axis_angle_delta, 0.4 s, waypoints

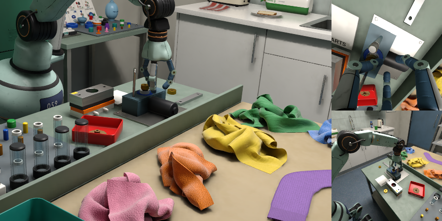R 558 -162 92, 1 4 -100, 96 -27 0, 37, tips 0 -18 143, 26 16 147, -26 15 146. Base. Camera 1172 -1479 570, -37 86 -36, 90 42 6

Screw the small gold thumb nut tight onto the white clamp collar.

position: 0.3 -0.1 0.3; rotation: -0.43 0.00 0.90 4.2; gripper: 4.5; thumb: 0.0 -1.3 0.4; index: 0.0 0.0 0.0; middle: 0.0 0.1 0.0
base: 0.0 0.1 0.1
